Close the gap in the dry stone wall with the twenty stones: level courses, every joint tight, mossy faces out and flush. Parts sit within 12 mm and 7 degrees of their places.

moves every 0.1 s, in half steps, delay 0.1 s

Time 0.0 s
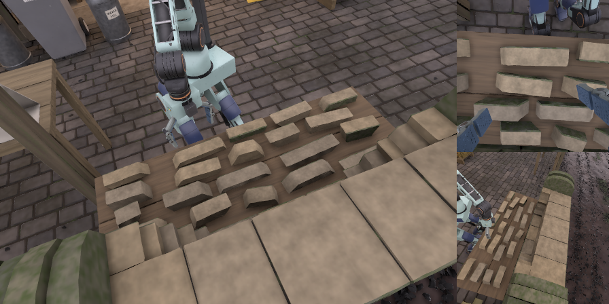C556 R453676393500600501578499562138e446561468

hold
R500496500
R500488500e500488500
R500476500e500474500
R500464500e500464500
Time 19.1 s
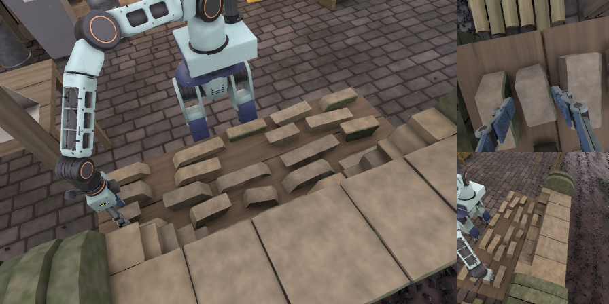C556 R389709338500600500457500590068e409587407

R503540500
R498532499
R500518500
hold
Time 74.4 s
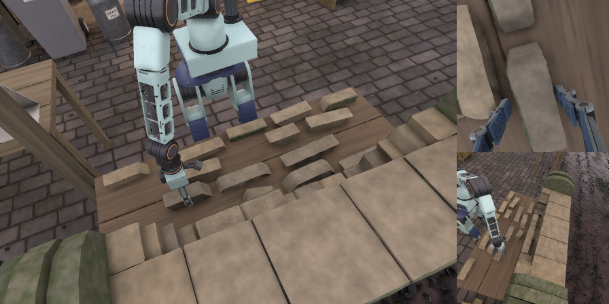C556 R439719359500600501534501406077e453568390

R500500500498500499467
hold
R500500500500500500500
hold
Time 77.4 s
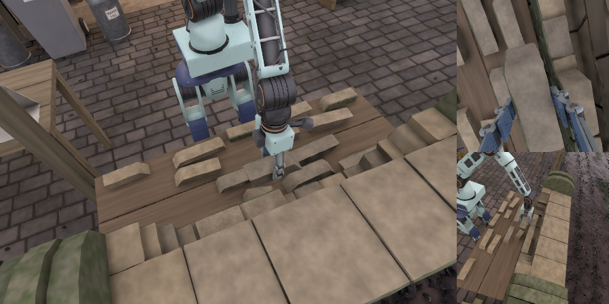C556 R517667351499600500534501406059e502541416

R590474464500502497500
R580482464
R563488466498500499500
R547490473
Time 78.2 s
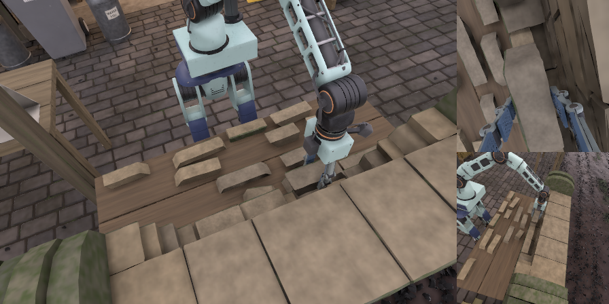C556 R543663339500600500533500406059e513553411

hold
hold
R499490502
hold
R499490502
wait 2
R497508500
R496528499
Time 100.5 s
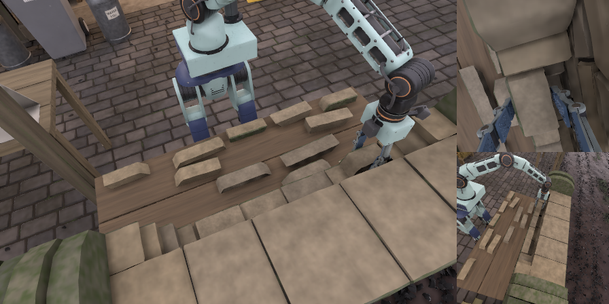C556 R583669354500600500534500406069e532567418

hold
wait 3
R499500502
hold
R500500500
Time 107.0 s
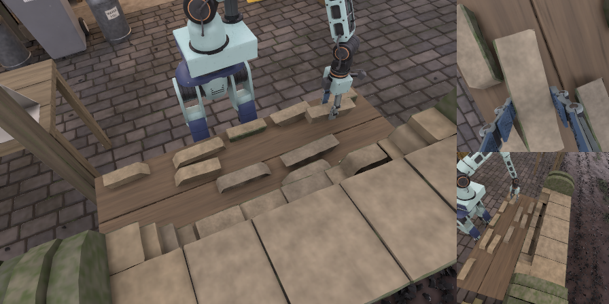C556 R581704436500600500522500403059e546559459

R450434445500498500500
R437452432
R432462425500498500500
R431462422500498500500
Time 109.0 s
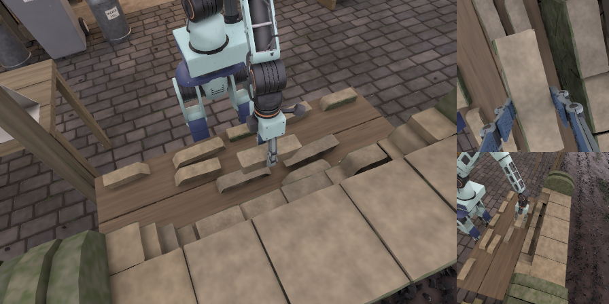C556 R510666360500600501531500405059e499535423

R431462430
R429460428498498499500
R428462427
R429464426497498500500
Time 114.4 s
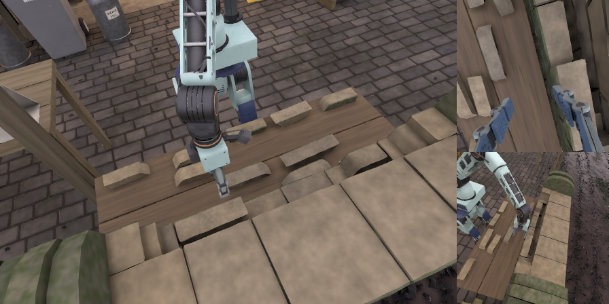C556 R479658338500600499535499406071e482540410

R576550555503498500500
R582554545
R583556538
R587558536
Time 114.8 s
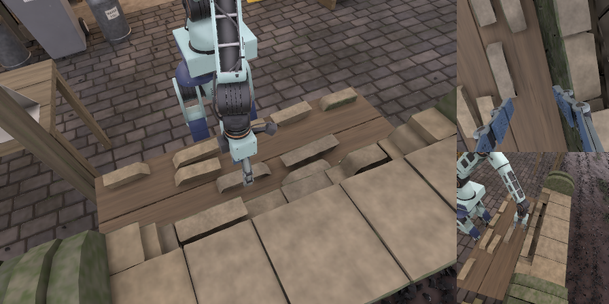C556 R495669350500600500535500406071e490539413

R585558534500498500500
R584558536
R584558536
R584556536
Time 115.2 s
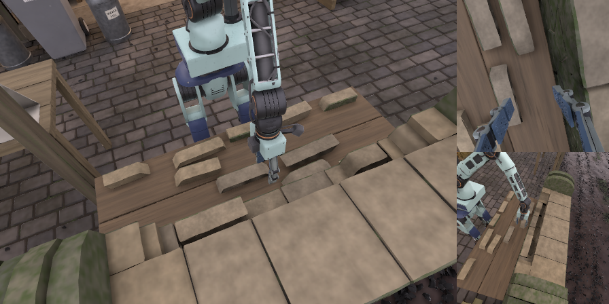C556 R513682357499600500536501407071e501544413

R587556536500498497500
R585558537
R584558536
R582556535
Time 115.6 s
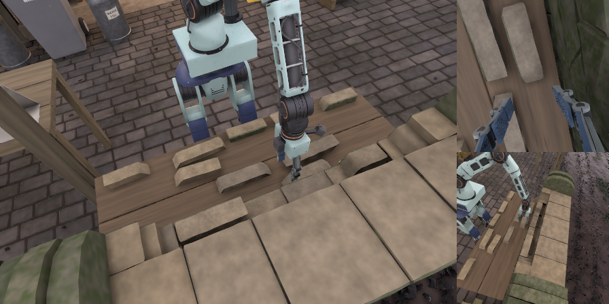C556 R532695365500600500537500407071e513552413

R581554536
R578552534
R563544527
R543530519500498500500
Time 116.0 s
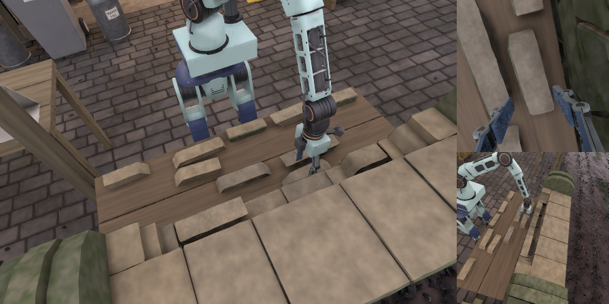C556 R549706373500600500537500407071e526562415

R523514510
R508504503
hold
hold
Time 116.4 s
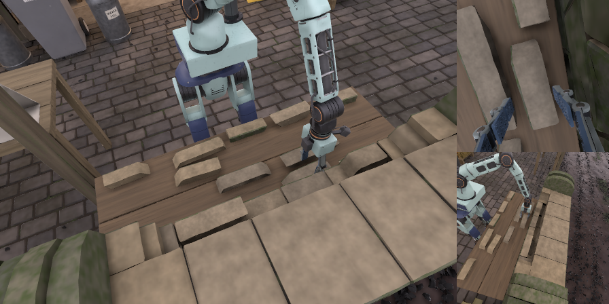C556 R553709374499600500538500407071e530566417

hold
R498514499
R497528498
R497538498
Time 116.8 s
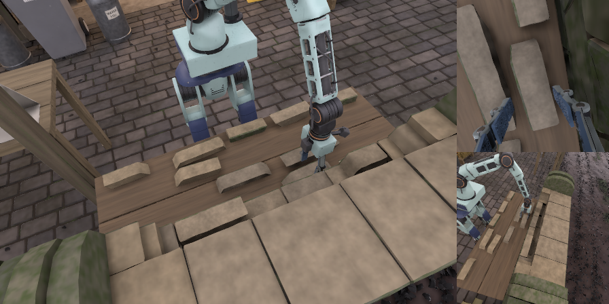C556 R552711374499600500538500407071e530566416

R498536499
R500530500
R500524500
R500514500
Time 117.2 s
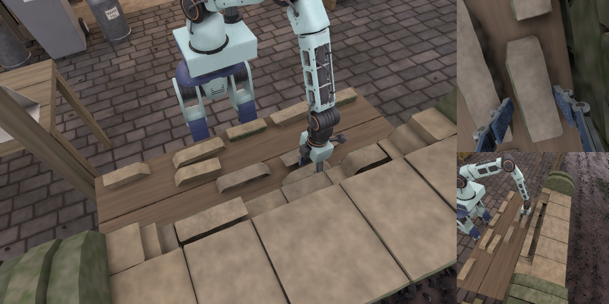C556 R552718374500600500538500407071e531572414

R499506502
hold
R499500502500500500474
hold
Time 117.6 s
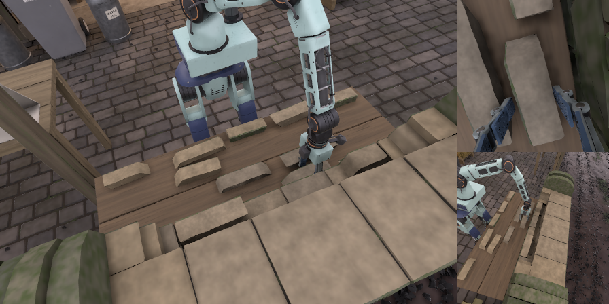C556 R552719374500600500538500407071e531574413

R500500500
hold
hold
hold
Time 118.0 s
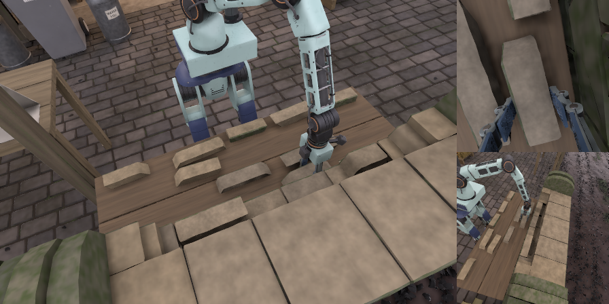C556 R553719373500600499538500407059e531574413

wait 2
R498476506
R498448506
R502414494
R499392494
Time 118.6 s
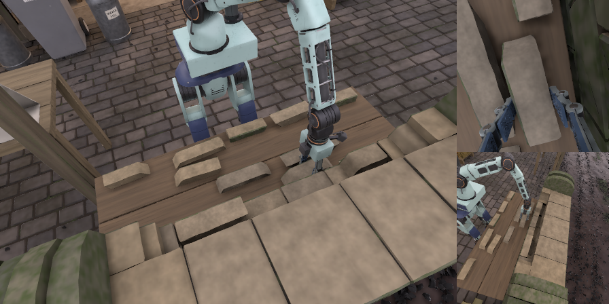C556 R552713374499600500538501407059e531570415

R492390491e467426522
R481392485498502499500
R466394475
R457398471500502500500
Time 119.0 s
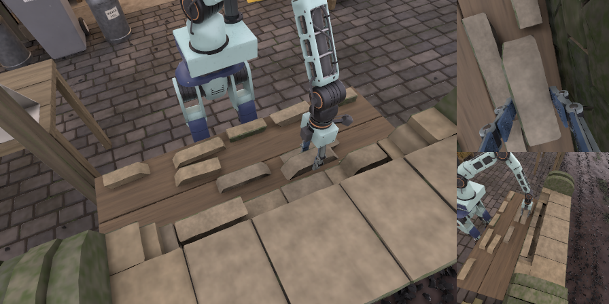C556 R549691372500600500537500407059e524555420

R456402462500504500500
R456402455500504500500
R460404448
R463408440500502500500
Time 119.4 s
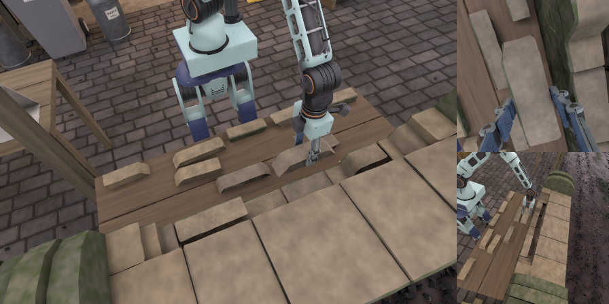C556 R540671364500600501535501406059e514543423

R469414432498504499500
R473424428
R474438420
R474456420
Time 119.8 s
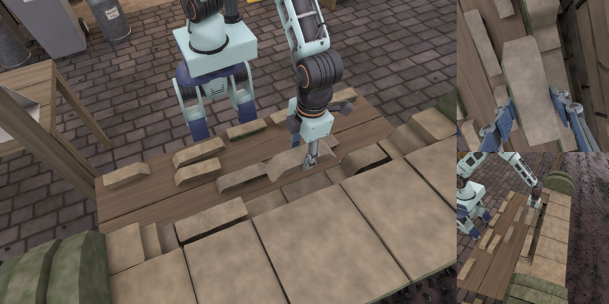C556 R534655349500600501534501406059e508541421

R478474431
R484484446497502500500
R494490472
R499492492
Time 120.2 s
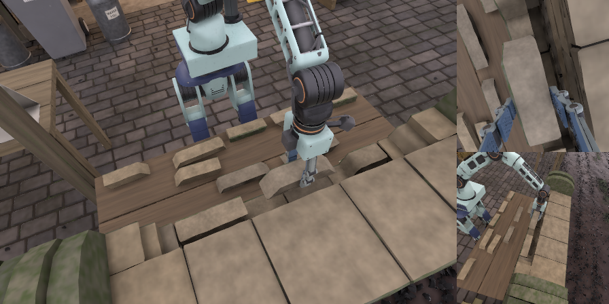C556 R529651335500600501533501406059e506547413

hold
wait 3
R500490503
hold
hold
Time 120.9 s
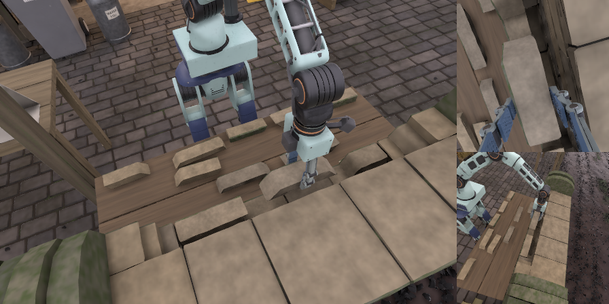C556 R530651335500600500533500406059e506547412

hold
R485502496
R469516491
R454528487
R453532485
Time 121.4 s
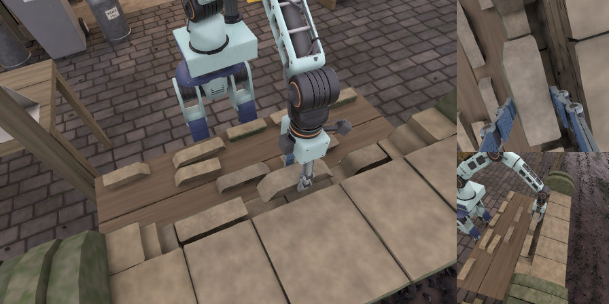C556 R527654333500600500533500406059e505548411

R454532487
R460528486500500500500
R464522487
R470516489
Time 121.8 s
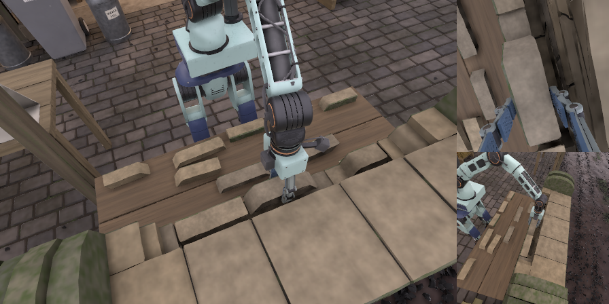C556 R517662330500600500533500406059e502551406

R475510493
R478510495
R487504497
R493504499500500500512
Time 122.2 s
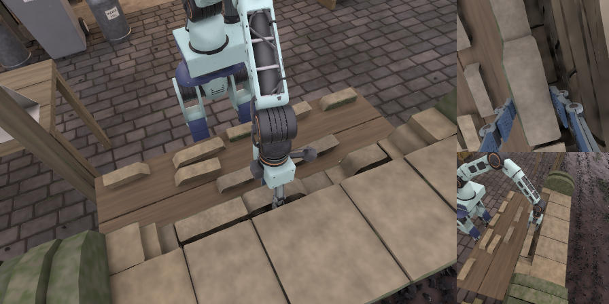C556 R511667328500600500533500406059e500554403

R497500500
hold
hold
hold
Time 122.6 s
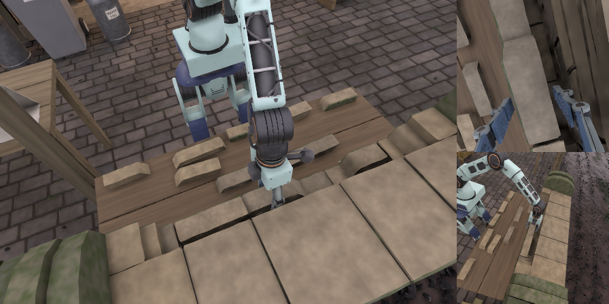C556 R511667327500600500533500406071e500554403

hold
hold
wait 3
R500502500
hold
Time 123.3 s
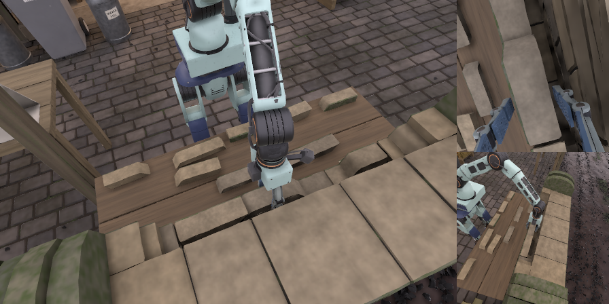C556 R511668328500600500533500406071e500554403

hold
hold
R500476500
R500450503
R504438521
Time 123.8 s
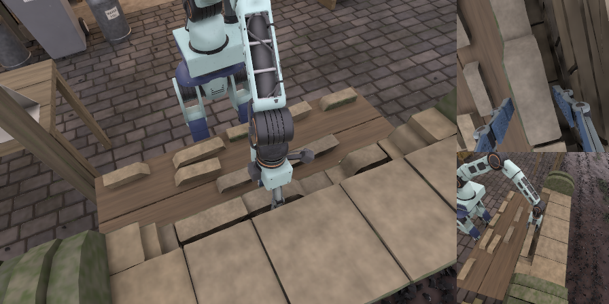C556 R511666328500600500533500406071e499554403

R508446545
R518468573
R526496592500500500506
R528518599
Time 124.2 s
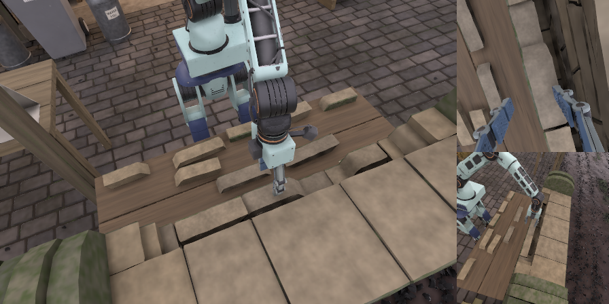C556 R512656337500600500533500406071e499543413

R528530599502498501500
R529538595
R531544593
R531548593503498500500
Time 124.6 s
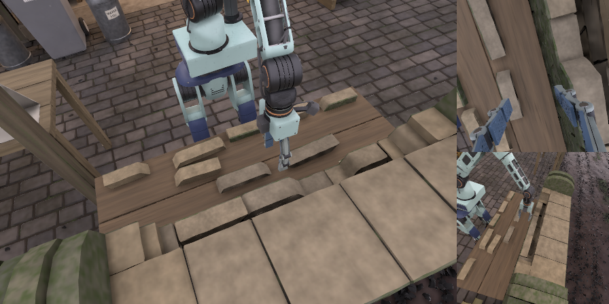C556 R518661358500600499534499406077e502535424

R530546590
R530548590
R530548590500498500500
R529546592
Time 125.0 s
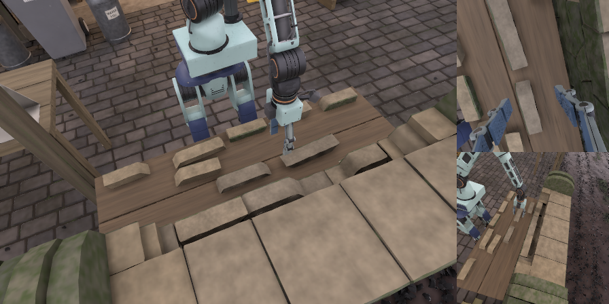C556 R525672378500600500534500406077e506533430

R529546592
R531548593
R532548592501498498500
R531548593
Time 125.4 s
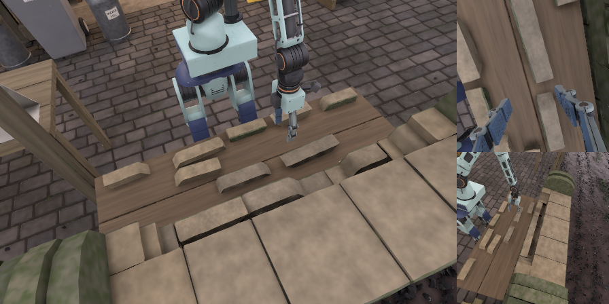C556 R531682398500600499535500406077e513534435

R531548593
R529546592503498500500
R529546592
R531548593
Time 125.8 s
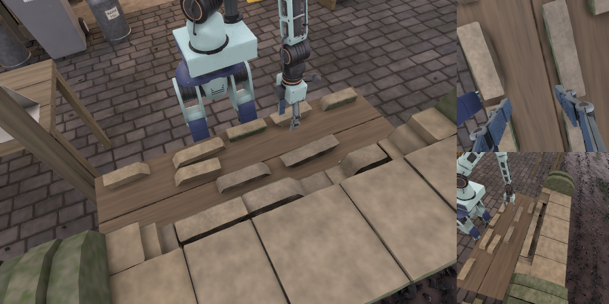C556 R537693419500600500537500407077e522539439

R531546593500498500500
R529544589
R525542584
R522536569501498498500
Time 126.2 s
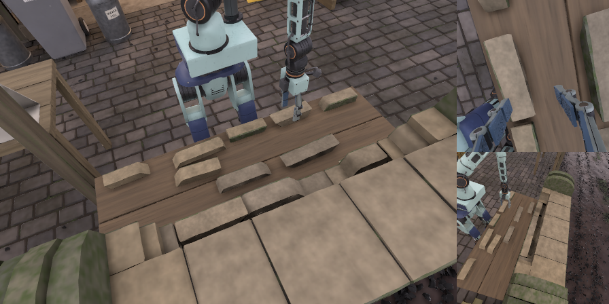C556 R543703438499600500538500407077e533546446

R517526549
R510512526
hold
hold
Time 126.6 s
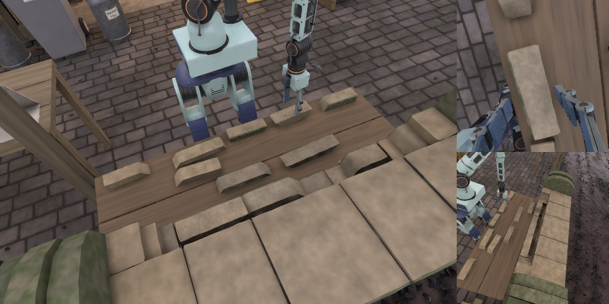C556 R547709449500600499539500408077e539551452

hold
hold
R497516500
R497532500
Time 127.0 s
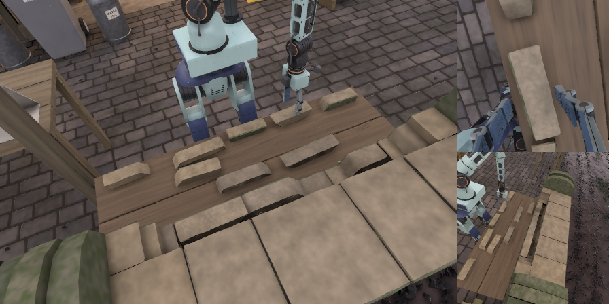C556 R547709449500600500539500408077e539551451

R498540499
R500538500
R500534500
R500528500
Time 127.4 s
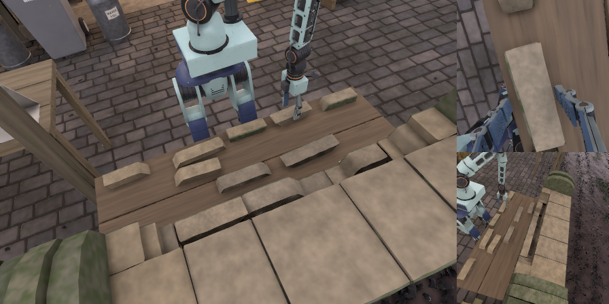C556 R546716450500600500539500408077e543559446

R500516500
hold
hold
R500500500500502500467
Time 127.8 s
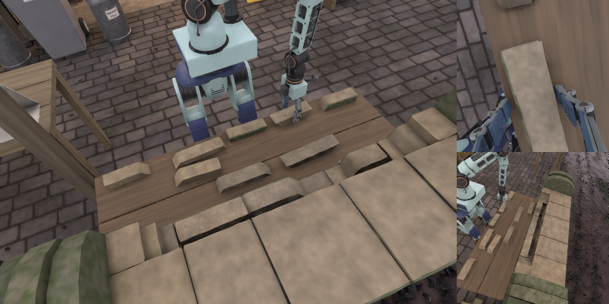C556 R546720449500600500539500408077e544563444

hold
hold
hold
hold
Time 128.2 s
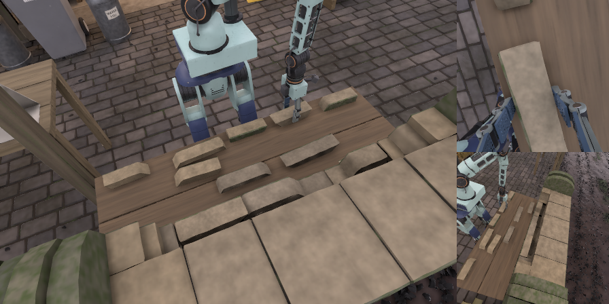C556 R547720449500600499538499407060e544562444

hold
hold
hold
R498476506
R496448505
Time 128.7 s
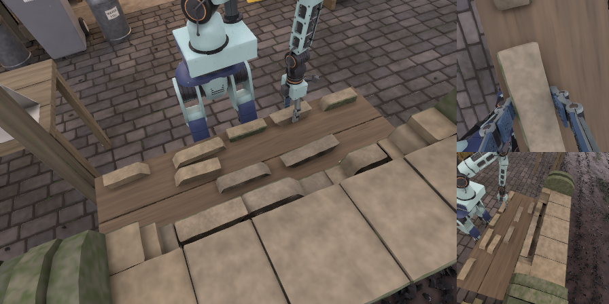C556 R547720449500600500538500407059e544562444

R500418497
R499402492500498500500
R502402468
R500416442
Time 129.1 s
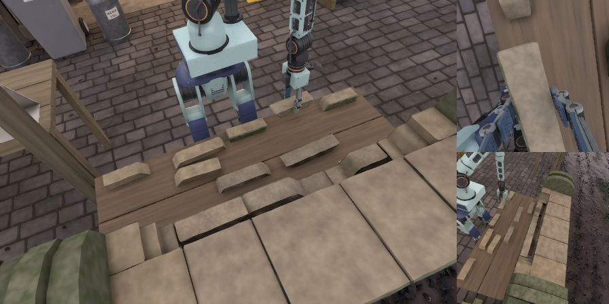C556 R546703448500600500539500408059e537548452

R500432416e450458486
R500442403498502499500e456470472
R498446396e464482474
R497448401498502499500e468486479
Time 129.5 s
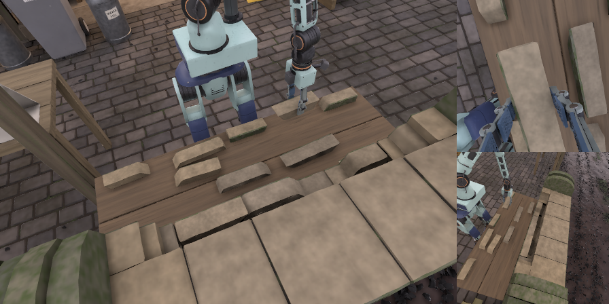C556 R546690430500600501538501407059e527538451

R499446402e471490479
R499446402e472490478
R499446402497502500500
R497446401
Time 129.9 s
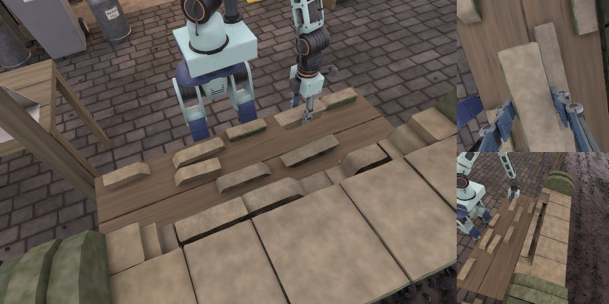C556 R546680409500600501537501407059e520535446

R497446403498502499500
R499448405
R497448403
R499446402497502500500
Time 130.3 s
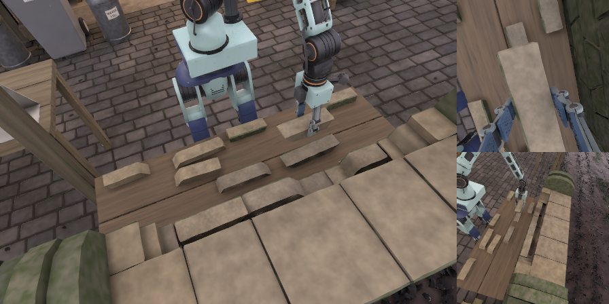C556 R546670388500600501536501407059e517535440

R497444401
R497446401498502499500
R499450405
R502452404498502499500
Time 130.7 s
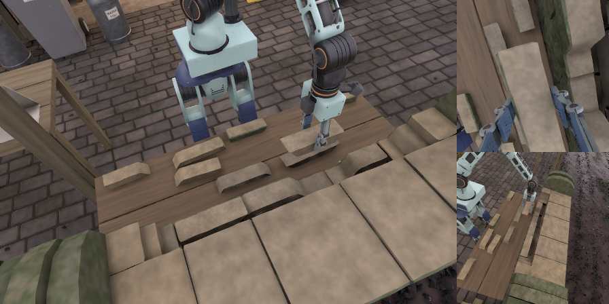C556 R546659366500600501535501406059e515538432

R508458407
R511468412
R513480429
R514488447
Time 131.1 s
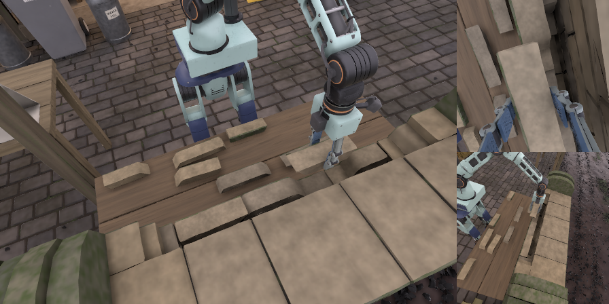C556 R548653347500600501534501406059e516546421

R511492473
R505492491
hold
hold
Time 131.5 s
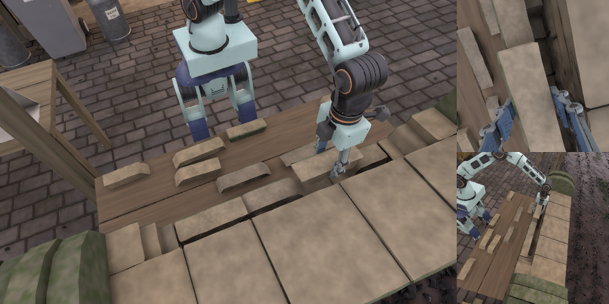C556 R549653341500600501534501406059e517551416

hold
hold
R500490500
hold
R499490502
